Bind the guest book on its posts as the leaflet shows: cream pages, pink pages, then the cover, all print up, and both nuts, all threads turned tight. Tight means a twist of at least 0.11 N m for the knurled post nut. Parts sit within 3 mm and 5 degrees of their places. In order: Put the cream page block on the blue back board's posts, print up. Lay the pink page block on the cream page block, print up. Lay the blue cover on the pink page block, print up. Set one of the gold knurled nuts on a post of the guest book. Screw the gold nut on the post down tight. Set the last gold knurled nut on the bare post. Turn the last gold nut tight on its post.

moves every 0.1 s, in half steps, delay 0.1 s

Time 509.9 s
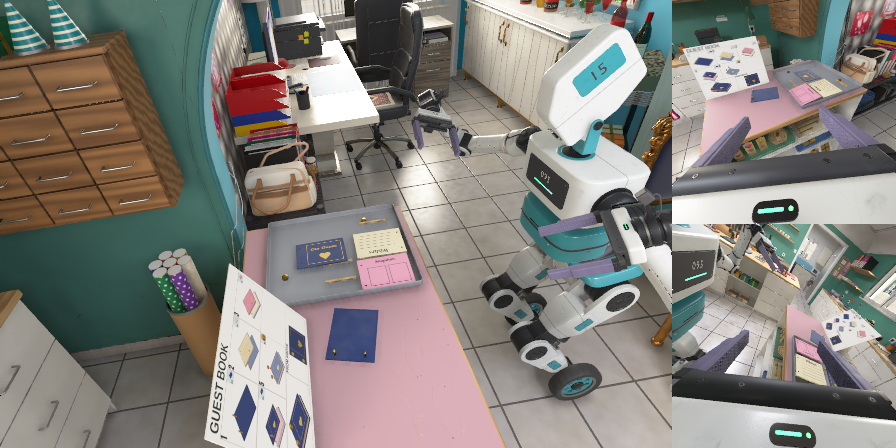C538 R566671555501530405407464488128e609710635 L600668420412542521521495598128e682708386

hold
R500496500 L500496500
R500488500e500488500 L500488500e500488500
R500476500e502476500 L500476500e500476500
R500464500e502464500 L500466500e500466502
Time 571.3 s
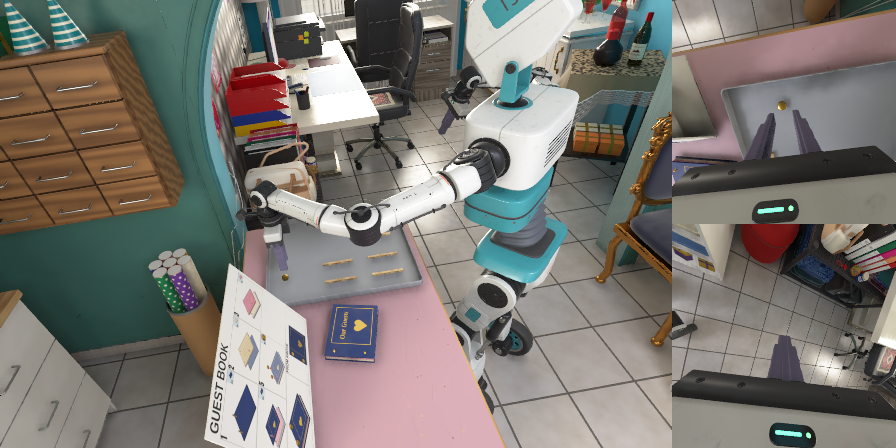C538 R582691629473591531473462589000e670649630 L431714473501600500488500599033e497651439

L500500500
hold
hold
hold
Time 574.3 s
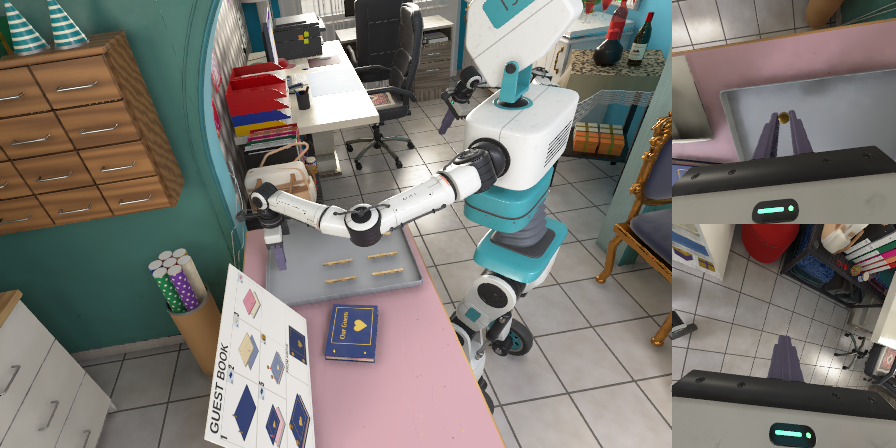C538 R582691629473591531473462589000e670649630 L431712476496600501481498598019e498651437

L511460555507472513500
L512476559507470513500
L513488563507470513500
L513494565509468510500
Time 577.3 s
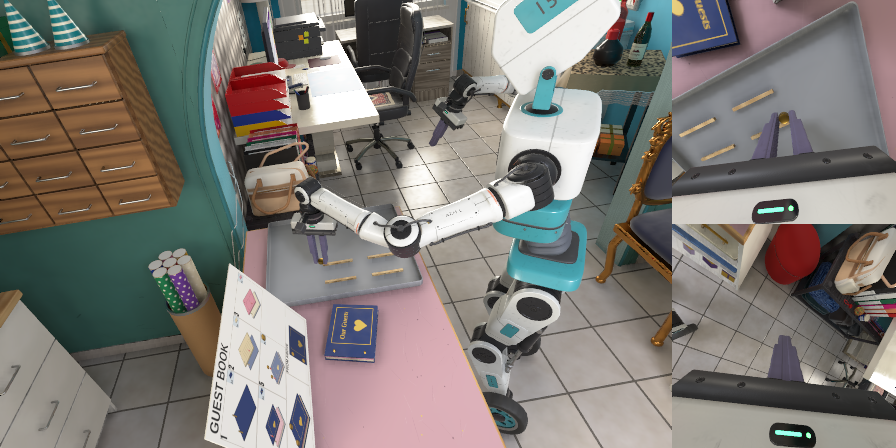C538 R568691603466591523451462579000e652649628 L463716472500600500401500515019e524658429

R499502502 L499502502 B488500522
L499502502 B498500510
R501502504 L497502505 B507500515
R499502502 B514500530
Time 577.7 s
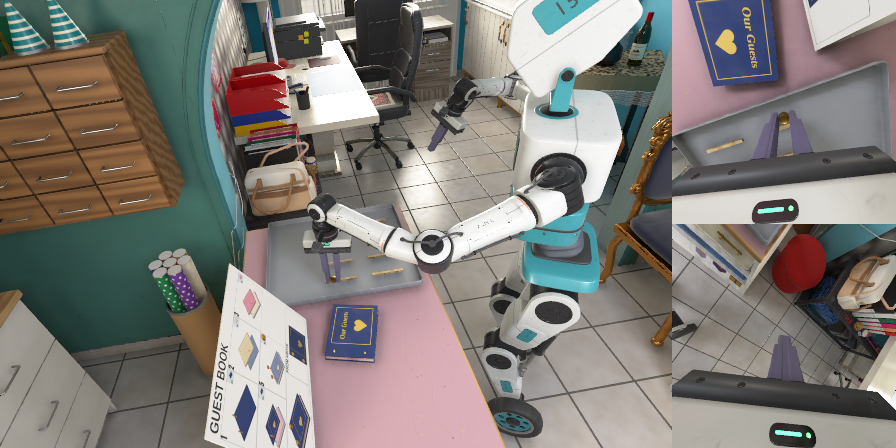C538 R565691595464591520445462574000e647649626 L471716456499600500400499506019e535658417

L500500498 B521501547
B525502559
L499502496 B528502566
R498500499 B528502567
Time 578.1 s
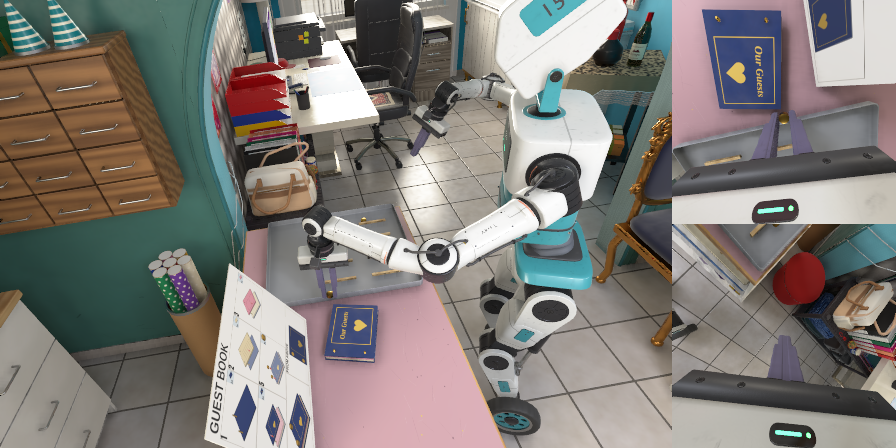C538 R544691587462591515436462567000e622649628 L468716437499600500400499494019e537658407

B527501563
R500500500 B523501554
B517501541
L500498502 B510501525
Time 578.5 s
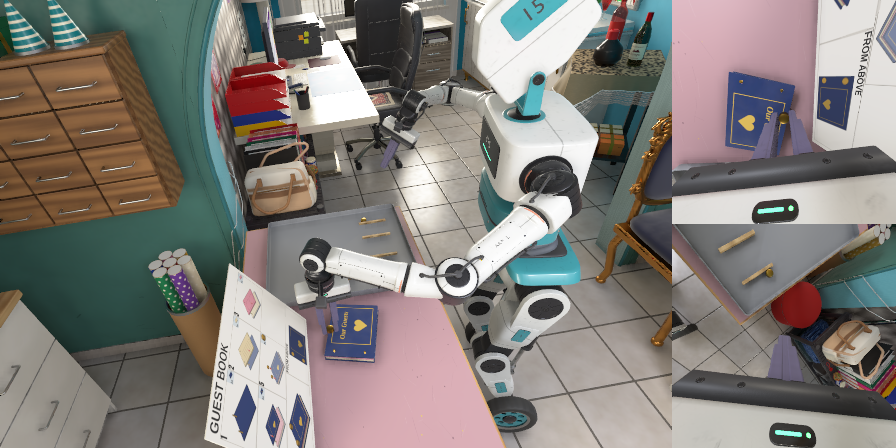C538 R516691570460591508424462554000e584649625 L470716409500600500403500475019e543658392

R504498501
R503498503 L499498504
R503500503
hold
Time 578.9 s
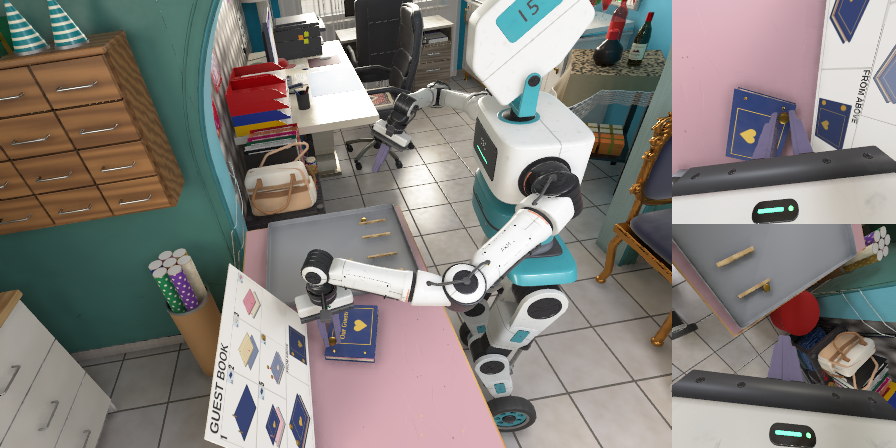C538 R511691566459591506422462550000e576649624 L471716403500600500404500471019e545658389

hold
hold
hold
hold
hold
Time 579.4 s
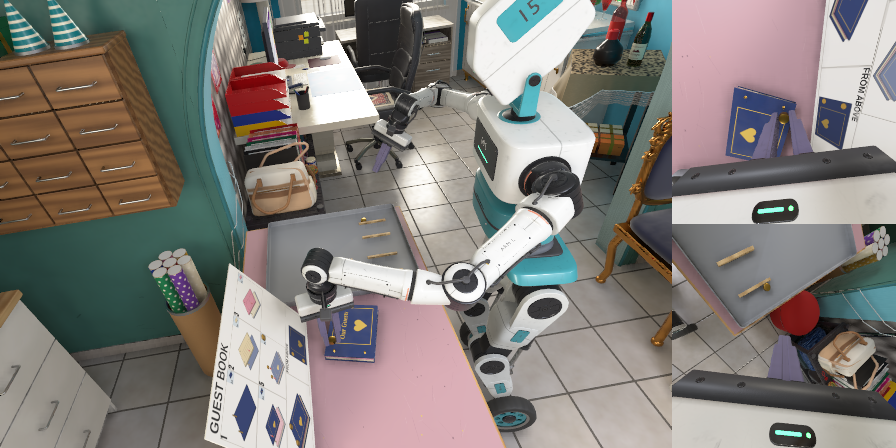C538 R511691566459591506422462550000e577649624 L471716403500600500404500471019e545658389

hold
L501508496
L502516489
L503518487
L502514489
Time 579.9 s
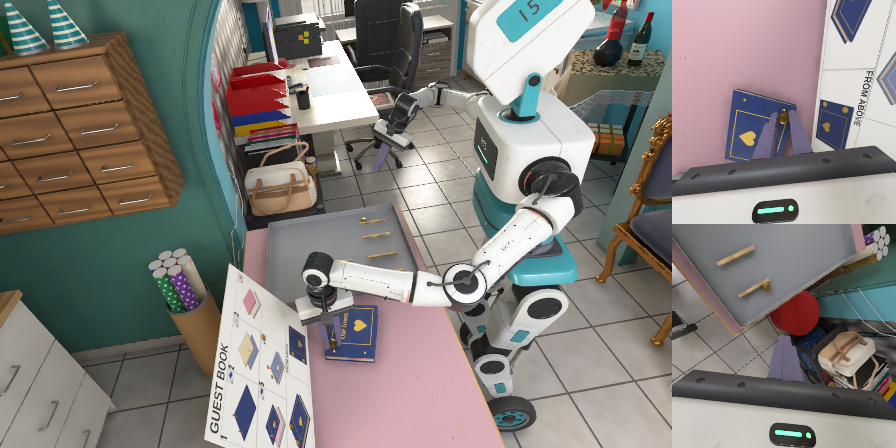C538 R511691566459591506422462550000e576649624 L471718401500600500404500471019e545658389

L501512496
L501514498
L500514500
L500512500
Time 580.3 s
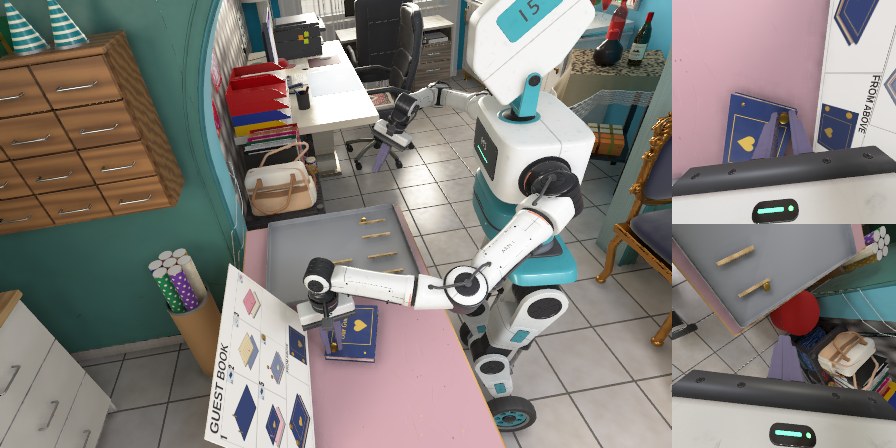C538 R511691566459591506422462550000e576649624 L472722400500600500404500471019e546660389

L500508500
hold
hold
L500504500500540500500
L500504500500582500500
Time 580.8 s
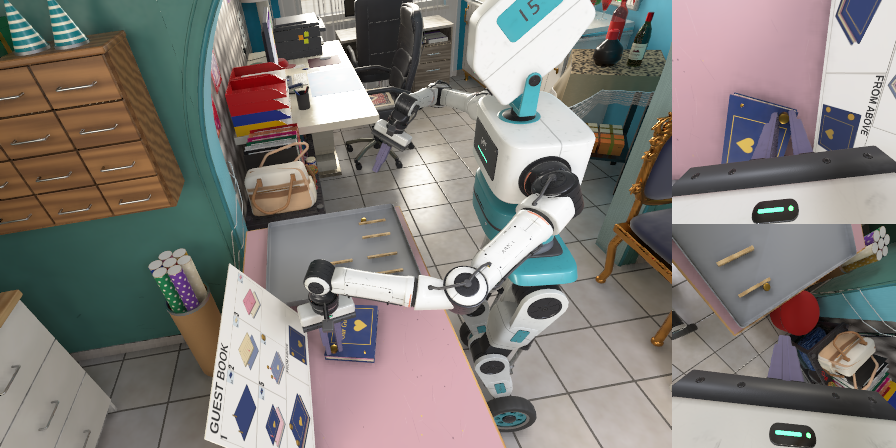C538 R511691566459591506422462550000e577649624 L472722400500600500404500471019e546660389

L500504500500600500500
L500502500500602500500
L500502500500604500500
L500502500500604500500
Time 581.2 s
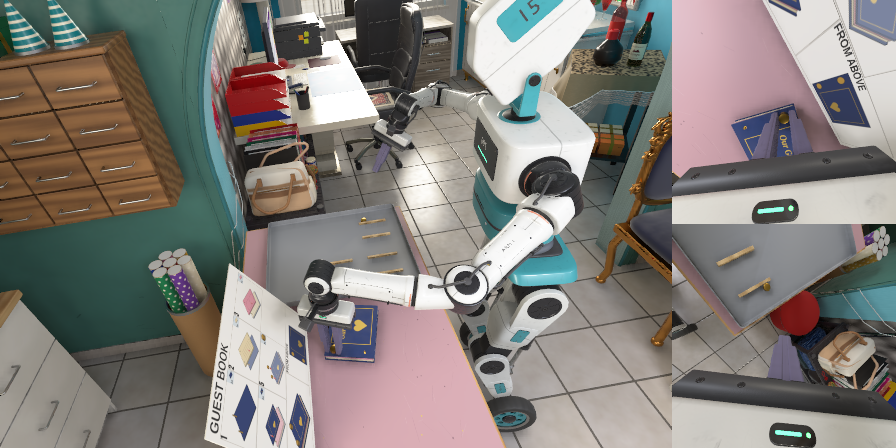C538 R511691566459591506422462550000e577649624 L471722400500600500407500537019e546659388

L500502500500604500500
L500502500500604500500
L500502500500604500500
L500502500500604500500
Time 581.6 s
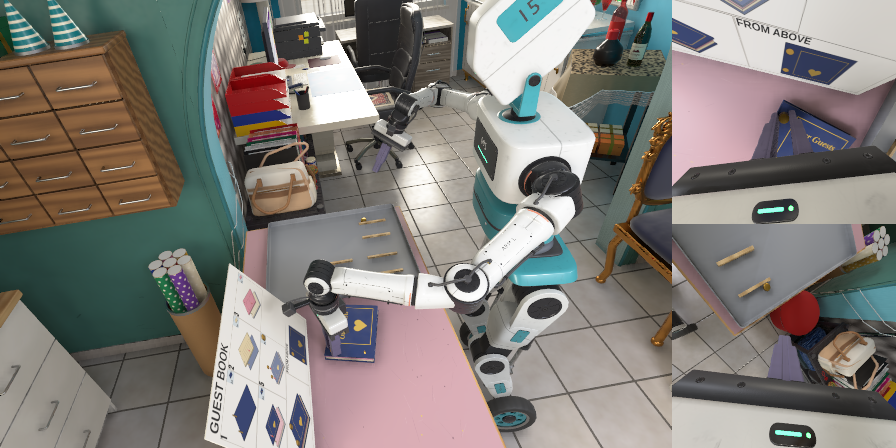C538 R511691566459591506422462550000e576649624 L471722400500600500469500595019e546657387

L500502500500602500500
L500502500500602500500
L500502500500604500500
L500502500500604500500
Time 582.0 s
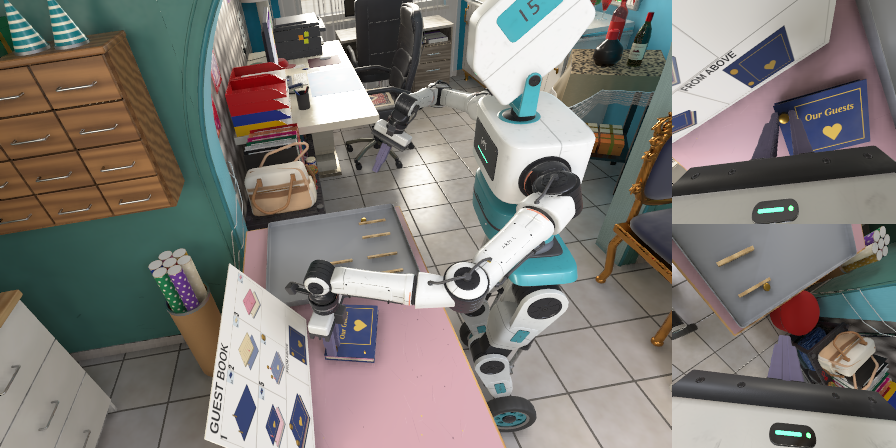C538 R511691566459591506422462550000e576649624 L471722400500600500536500593019e546655387

L500502500500604500500
L500502500500602500500
L500502500500602500500
L500502500500604500500
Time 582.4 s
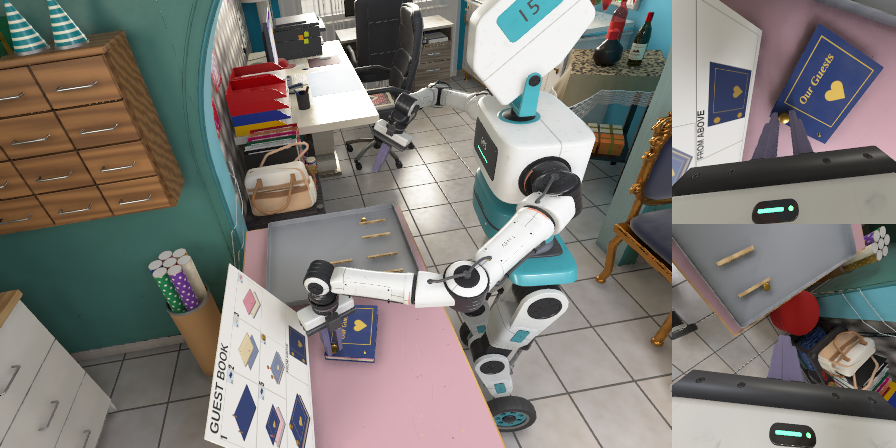C538 R511691566459591506422462550000e576649624 L472722400500600500591500542019e545654387

L500502500500604500500
L500502500500604500500
L500502500500602500500
L500502500500602500500
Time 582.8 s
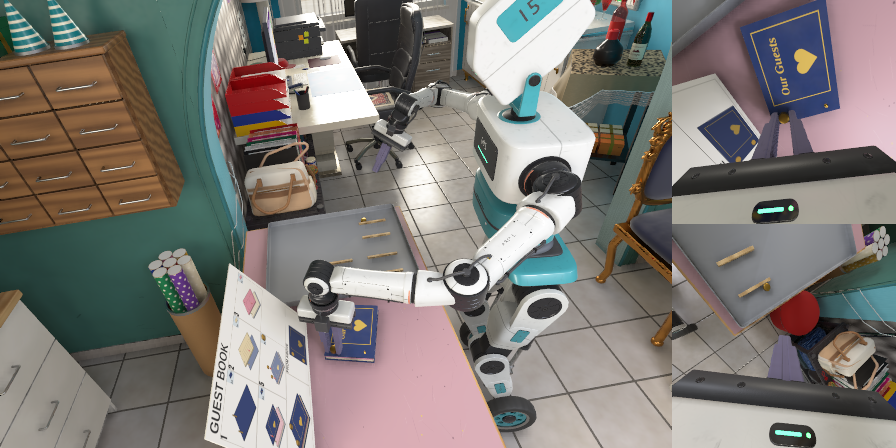C538 R511691566459591506422462550000e576649624 L472722400500600500594500466019e545653386

L500502500500604500500
L500502500500604500500
L500502500500600500500
L500502500500592500500
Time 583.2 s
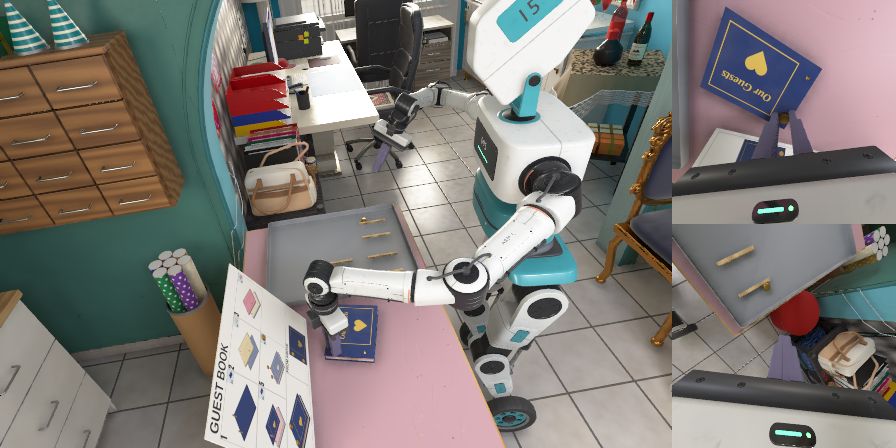C538 R511691566459591506422462550000e576649624 L472723400500600500543500410019e545652386

L500502500500558500500
L500502500500520500510
L500502500500502500508
hold
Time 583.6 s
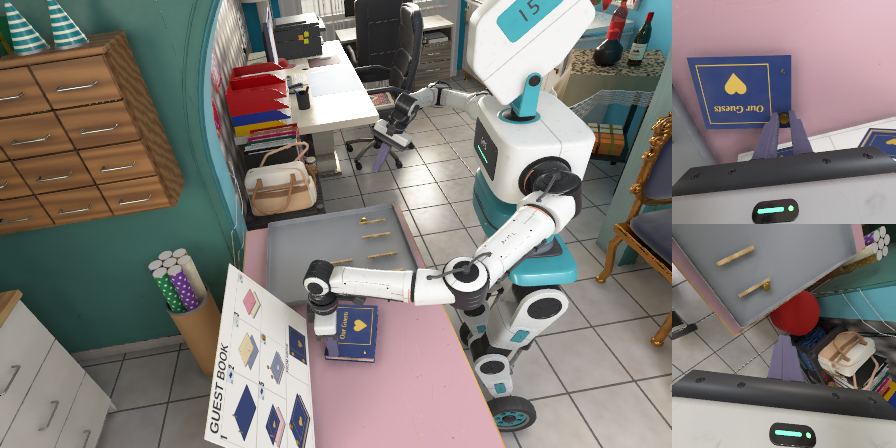C538 R511691566459591506422462550000e576649624 L472723400500600500500500400019e545652386

hold
hold
hold
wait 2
R498506474496498499500 L500500500500484500500
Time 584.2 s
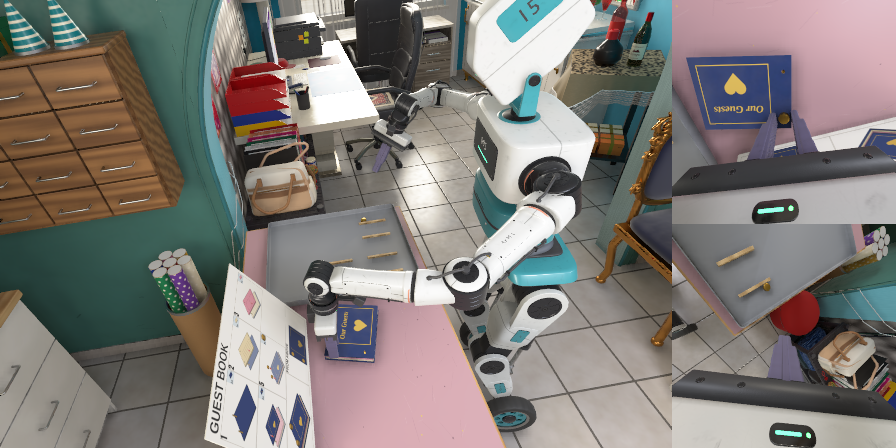C538 R511691566459591506422462550000e576649624 L472723400500600500500500400027e545652386

R496510448492498500500 L500500500500464500500
R494516421487496499500 L500502500500434500500
R492520405485494499500 L498502500500410500500
R492520397484494500500 L498500500500398500500
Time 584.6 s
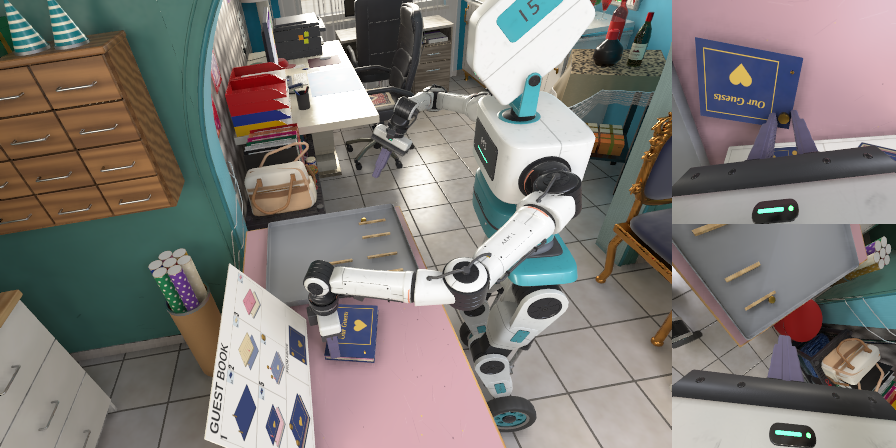C538 R510693556460592500421466551000e570652620 L472723400500600500528500404027e545652386

R494520395483496498500 L500500500500396500500
R492520395481496498500 L502500500500396500500
R492520397482494500500 L500500500500396500500
R493520399484494500500 L500500500500396500500
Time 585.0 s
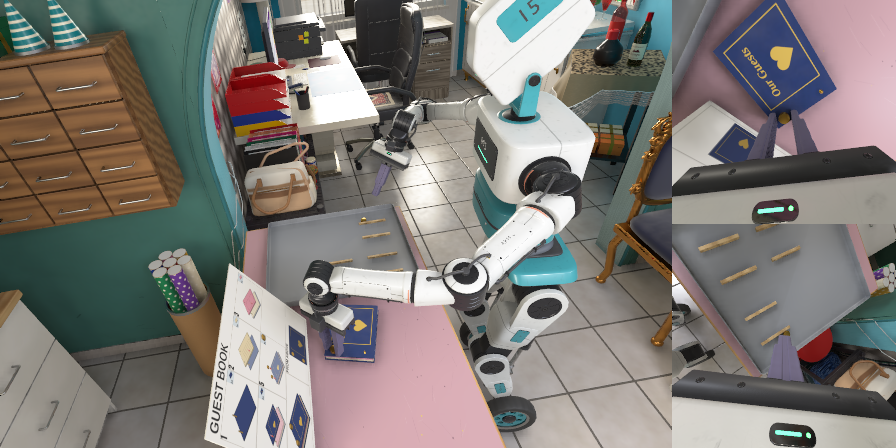C538 R508698533461591487419473552000e558659609 L472723400500600500587500451027e545653386

R493518399484494500500 L500500500500396500500
R493518399482494500500 L500500500500394500500
R493518401482494500500 L500500500500394500500e504510501
R493518401484496500500 L500500500500396500500
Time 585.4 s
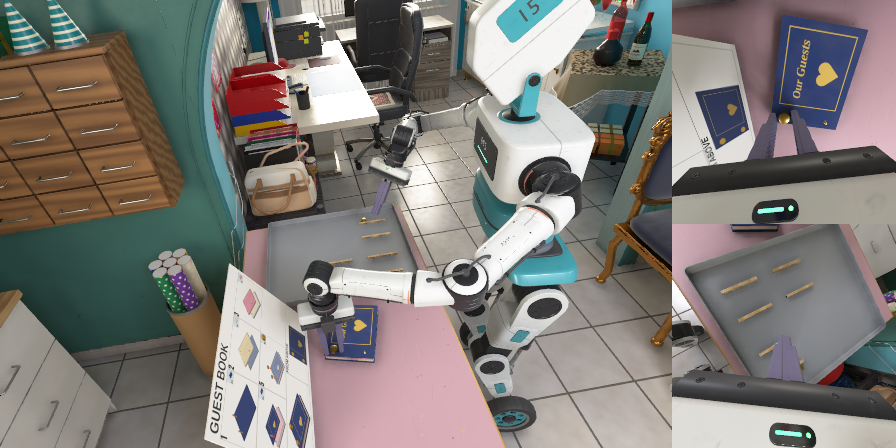C538 R506702511462589474417480551000e550666597 L471723400500600500596500527027e545654387

R494518403484496500500 L500500500500396500500
R492516405484494502500 L500500500500396500500
R493516407484494502500 L500500500500396500500
R493516407484496502500 L500500500500396500500
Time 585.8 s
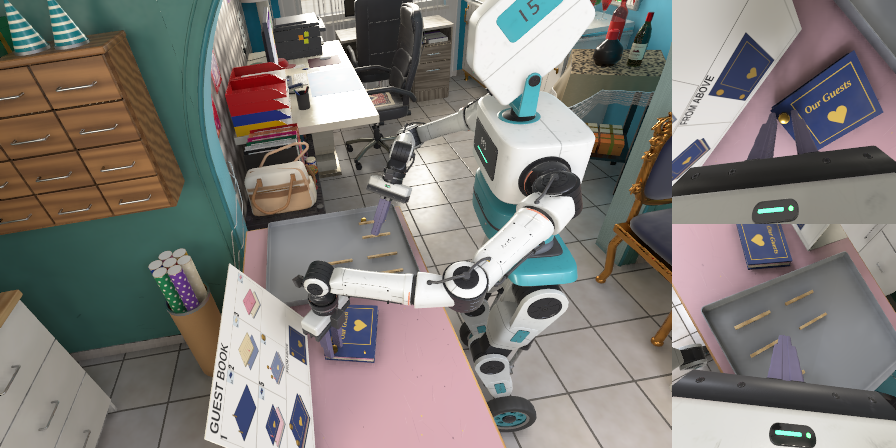C538 R504706490464585463415486550000e545672585 L472723400500600500549499587027e545655387

R493516407484496502500 L500500500500396500500
R493516409484496500500 L500500500498396500500
R494516411484496500500 L500502500498396500500
R494514411484496502500 L500500500500396500500
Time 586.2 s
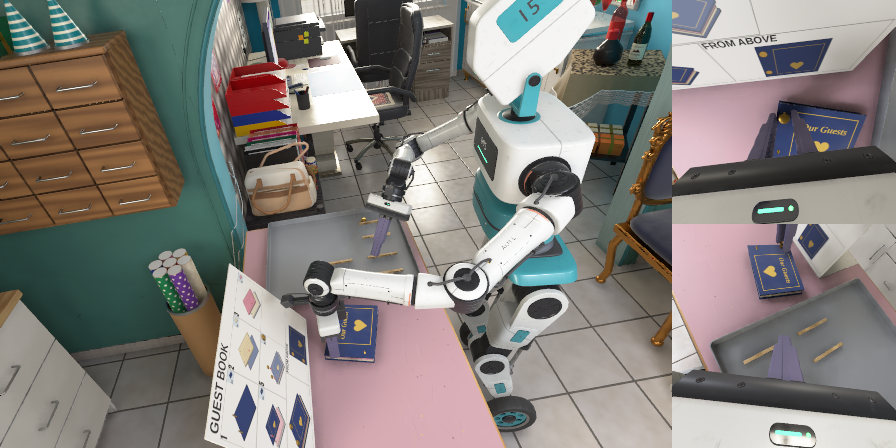C538 R503709470465581452413492549000e543677572 L471723400500600500473500596027e546656387

R492514412484496502500 L500500500500396500500
R492516412484496502500 L500500500500396500500
R492516414484496502500 L500500500500396500500
R490518422486496501500 L500500500500396500500
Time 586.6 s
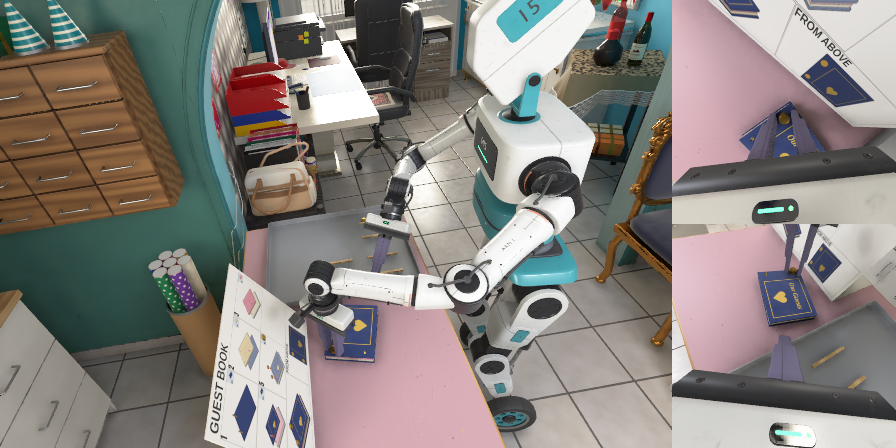C538 R501713450467574442412497547000e543681559 L471723400500600500413500549027e546658388

R488524433490496502500 L500500500500394500500e499514506
R486528448494498501500 L500500500500394500500
R485528462 L500500500500396500500
R489522478 L500500500500396500500
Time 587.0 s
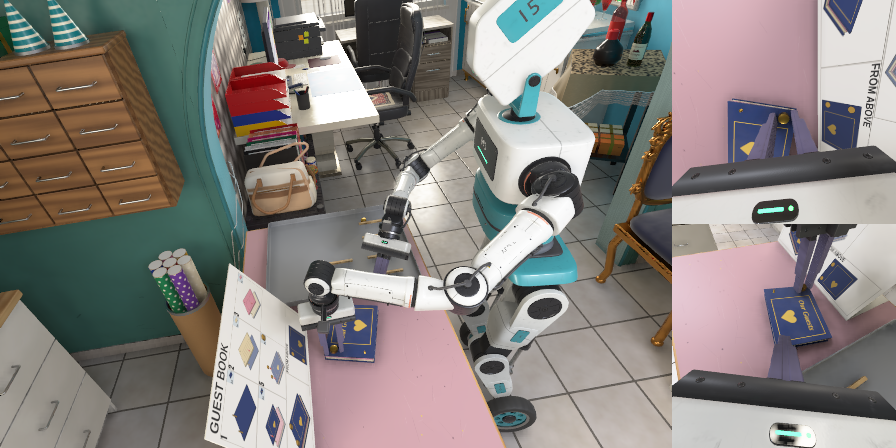C538 R499718435468570436411500545000e544683548 L471723400500600500404500473027e546660389

R493516487 L500500500500400500500
R494514493 L500500500500422498500
R497512495 L500500500500448498500
R498508499 L500500502500474500500
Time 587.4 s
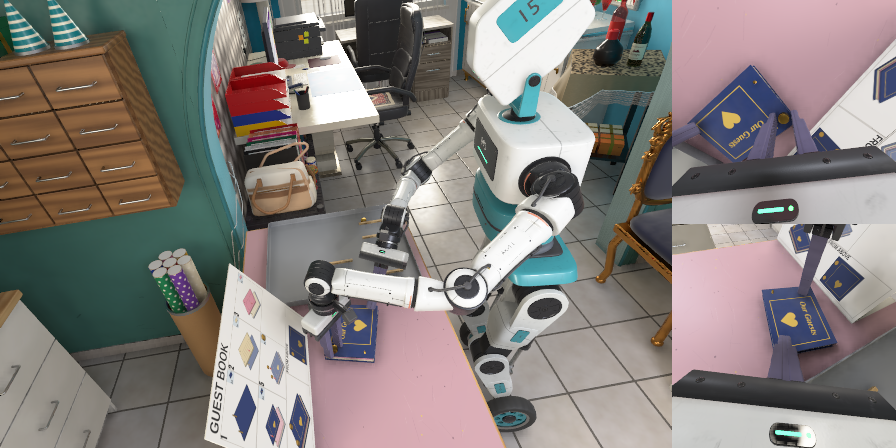C538 R497722431468569436411500545000e545683544 L471723400500600500448500414027e545661390

R498508500500500500500
hold
L500502498500500500486
hold
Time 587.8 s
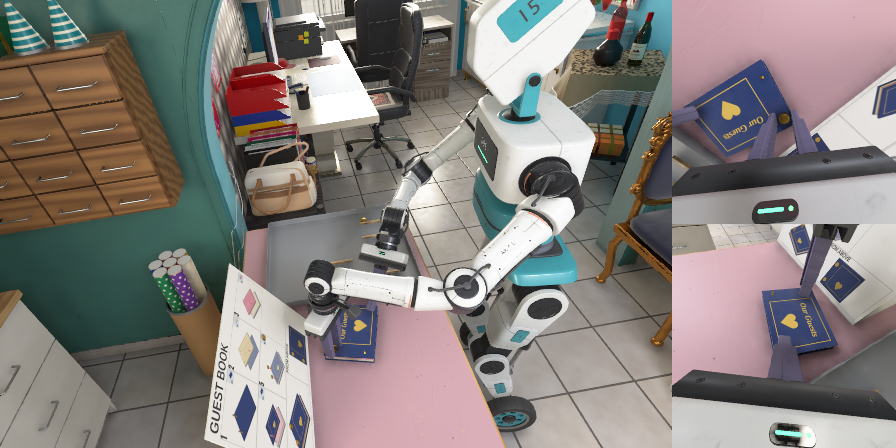C538 R497722430467569435410500545000e545683544 L472723400500600500454500411027e546662390

R501508504
hold
hold
hold
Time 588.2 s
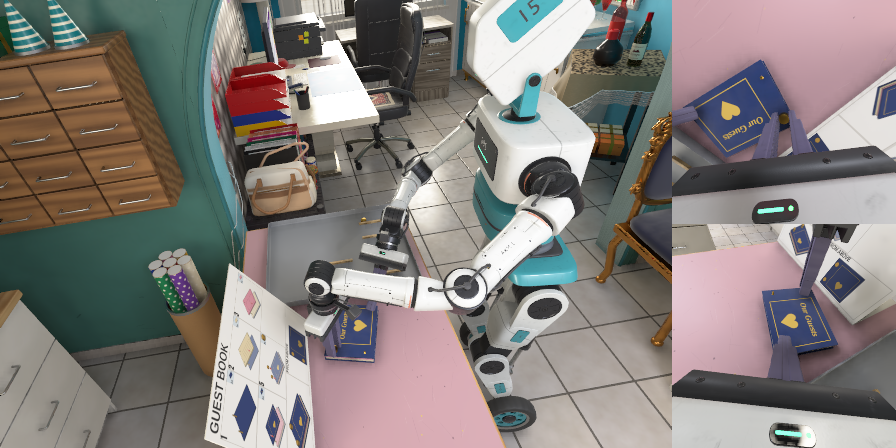C538 R497722430467569435410500545000e545683544 L472723400500600500455500411018e546662390

L498500500500508500494
L498500500500542500500
L498500500500578500500
L500500500500596500500
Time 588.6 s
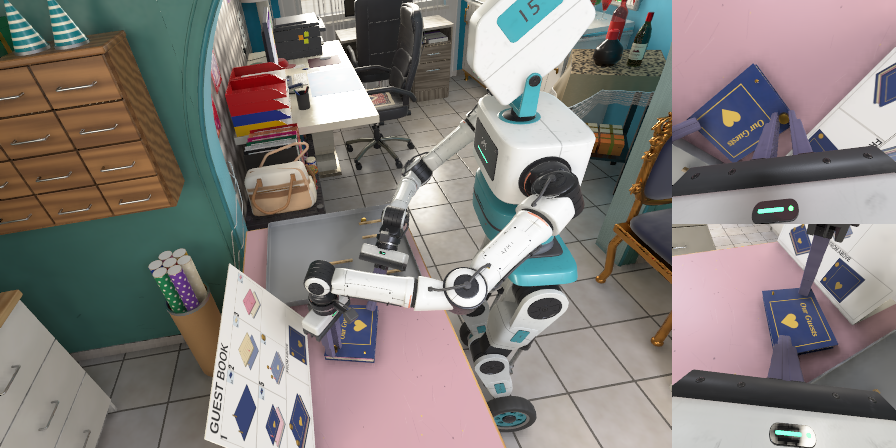C538 R497722430467569435410500545000e545683544 L472723400500600500430500429018e546661389

L500500500500602500500
L500500500500604500500
L500500500500604500500
L500500500500604500500
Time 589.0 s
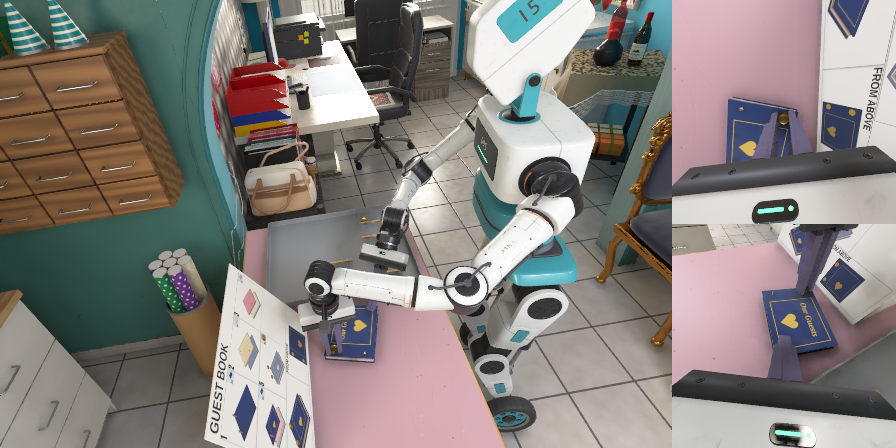C538 R497722430467569435410500545000e545683544 L472723400500600500401500488018e546660388

L500500500500606500500
L500500500500606500500
L500500500500604500500
L500500500500604500500
